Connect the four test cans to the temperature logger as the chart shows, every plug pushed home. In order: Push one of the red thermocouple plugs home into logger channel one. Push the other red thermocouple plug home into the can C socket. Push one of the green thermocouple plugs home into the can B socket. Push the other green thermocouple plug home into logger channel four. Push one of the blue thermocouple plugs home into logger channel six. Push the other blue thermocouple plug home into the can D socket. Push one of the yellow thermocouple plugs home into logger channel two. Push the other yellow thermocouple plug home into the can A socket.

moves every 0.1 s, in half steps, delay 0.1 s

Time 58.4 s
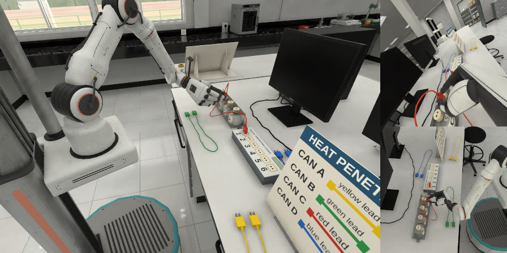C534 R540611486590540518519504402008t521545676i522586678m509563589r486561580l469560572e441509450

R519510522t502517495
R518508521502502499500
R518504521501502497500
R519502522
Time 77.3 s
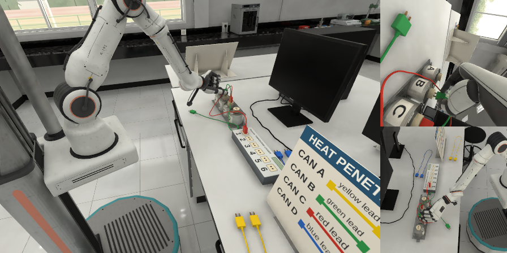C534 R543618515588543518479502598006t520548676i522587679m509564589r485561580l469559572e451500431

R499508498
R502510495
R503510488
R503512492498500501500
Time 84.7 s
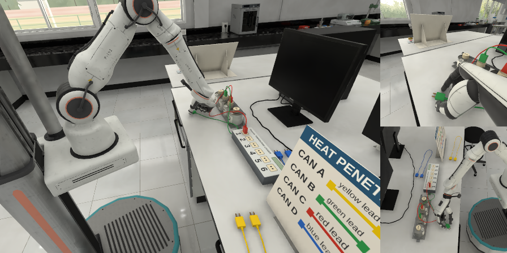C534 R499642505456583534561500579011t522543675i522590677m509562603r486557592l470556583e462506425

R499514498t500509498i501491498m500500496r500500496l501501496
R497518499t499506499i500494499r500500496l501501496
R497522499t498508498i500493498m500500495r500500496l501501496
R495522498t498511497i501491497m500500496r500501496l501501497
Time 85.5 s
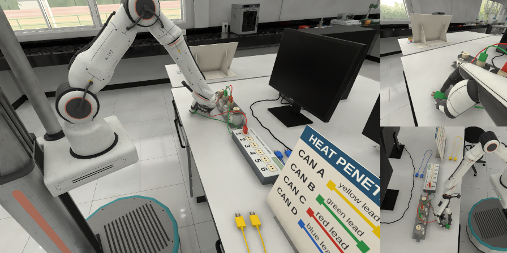C534 R500643505456583535561499579007t525546675i523587676m509562594r486558584l470558576e462506426

R495496498
R495486498t499511497i501488497m500501497r500502498l500501498
R497476499
R499468498t501507499i501492498m500502498r500502498
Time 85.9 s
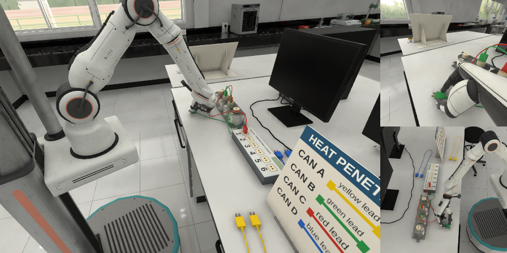C534 R499641505456583534561500579007t523546675i522587677m509563590r486560581l469560573e460504425

R499468498500500500500t501503500i501497500l500500499
R499474498
R499484498t501505499i500496499
R499492498i500494499
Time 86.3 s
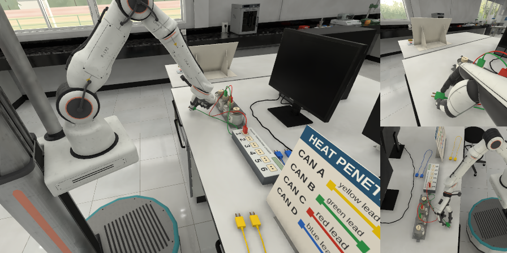C534 R499635505456583534562500579009t523546676i523588677m509564589r486561579l468560572e458501423

hold
hold
R503484492501498497500t501506499
R507470482501496493500
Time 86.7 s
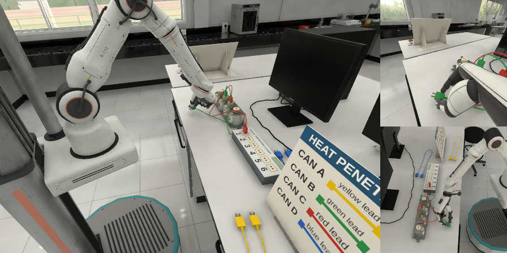C534 R499635505456583534561500579009t523546676i522588678m509564588r486561579l468560572e457500422

R516462456500492485500i501494498
R523464433499488477500t501505499m500500501
R531470417499482468500l501499501
R535476404499478463500t501507498i501493498
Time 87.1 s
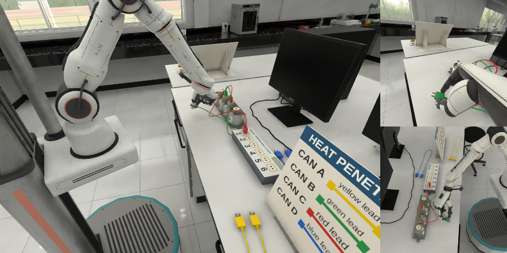C534 R504627494467589531555491583009t524546676i522587677m509564589r486561579l468560572e452494414

R535482400497478464500t501509498i501492498l501500500
R536486397497478462500t501510498i501491498
R536490397495480463500t501511497i501490497
R535492395495480463500t501512497i502488497
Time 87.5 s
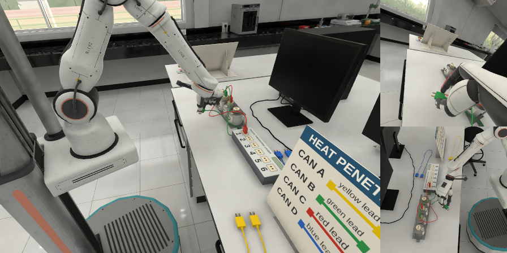C534 R512624475487595527539480590008t524546676i522588677m509564589r486561579l469559572e450491406

R533492396495478463500t501511497
R533492396495480463500t501512497i502487497
R536490397493482464500
R538490396492482462500
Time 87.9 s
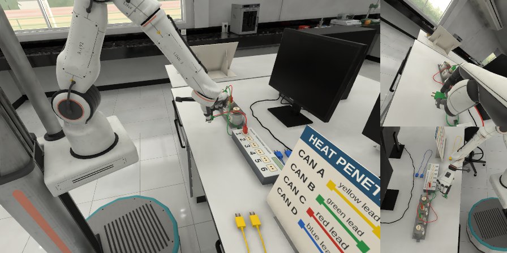C534 R521622452512596525519474595008t524547676i522587678m509564589r486561579l469560572e448489397

R538490398492482462500
R541490399494482461500
R545490404493484459500
R551488408491486458500
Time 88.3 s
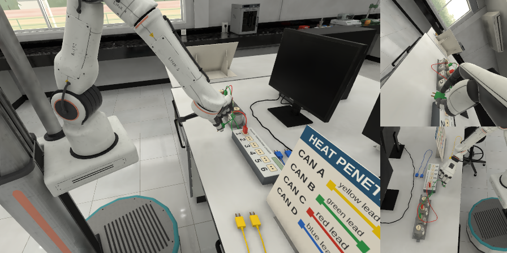C534 R532619427540588524496475597008t524546676i522587678m509564589r486561579l469560572e448489386

R562482416491488458500
R571478428492490458500
R578478444492492458500
R584482457492496458500t501510497i501490497
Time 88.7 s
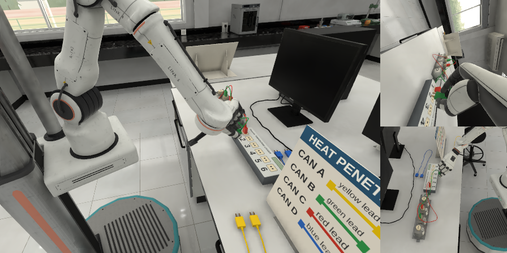C534 R547614409564572525480484597008t524546676i522587678m509564589r486561579l469560572e452492380

R578496473493498464500t501511497i501489496
R563514484495500474500t502512496i502488496
R541532493496500482500
R516540497
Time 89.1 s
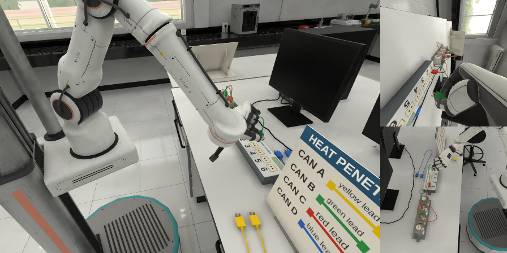C534 R564614403579557524475494597008t524546676i522587677m509564589r486561579l469560572e461499376

R503532501500502496500
R498522501
R496512502t500510497i501490497
Rt500506499i500495499m500500499
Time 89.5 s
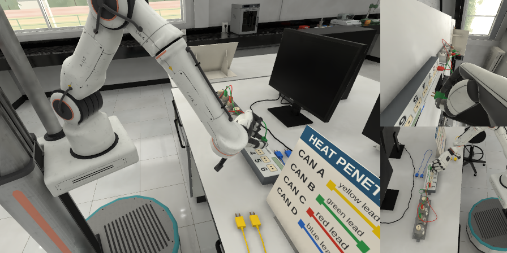C534 R565621403581554523476495597008t525546676i522587677m509564589r486561579l469560572e464502375

Rt500505499i500496499m500500501
Rr500500501l501499501
hold
Rt500505499m500500502r500500501
hold
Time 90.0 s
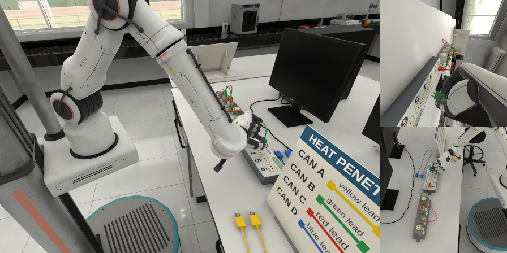C534 R565621403581554523476495597009t524546676i522588678m509564590r486561580l469559573e464502375

hold
hold
R496498502
hold
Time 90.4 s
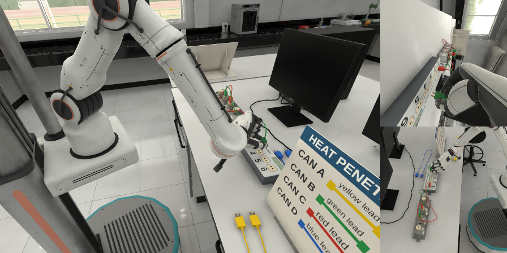C534 R565621403581554523476495597009t524546677i522588678m510564591r486561580l469559573e464502375

hold
hold
R496500502498500501500
R490508502491502500500t501507498i501493498
R484516503487504499500m500500499
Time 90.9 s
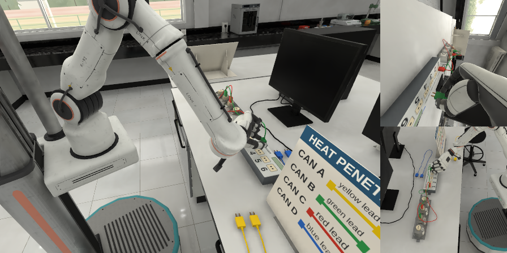C534 R564622404581555521476497597009t524546677i522587678m510564591r486561580l469559573e463501376

R486516502491504500500t501508498i501492498r499500499
R494512501t500510497i501490497m500500498l500501499
R497508499t500508498i501492498
R497508499t501507498i501493498r500501499
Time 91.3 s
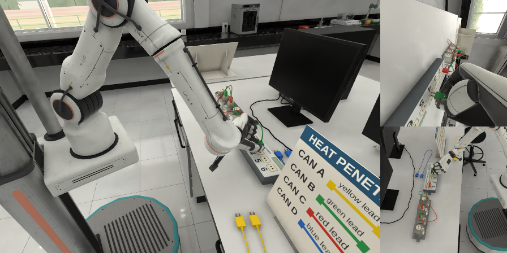C534 R563625403581555518478501598008t524546676i522587678m510564589r485561580l469559572e463501377

R498506501
R498504501
hold
hold
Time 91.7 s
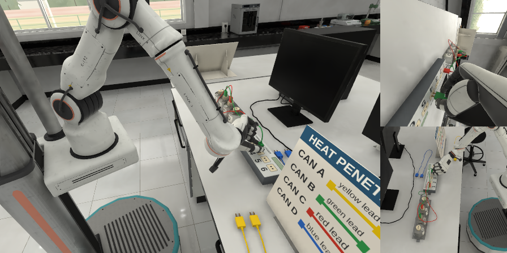C534 R563626403581555518478501598009t524546676i522587677m510564589r486561579l469560572e464501377

R498500501
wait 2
R499500498t501508498
R500502496t501510498i501491498
R499502503t501512497i501489497
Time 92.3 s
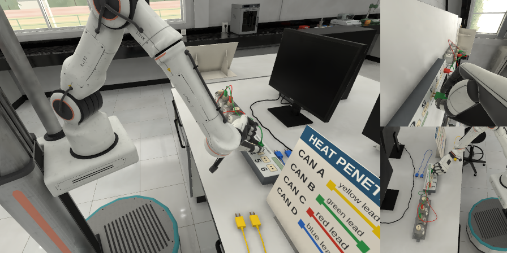C534 R563627403581556518478501598008t524546676i522587677m510564589r486561579l469560572e464501377

R499502507t502513496i502487496
R499502503t502515496i502485495
R500502496t503516495i502484495
R500502500
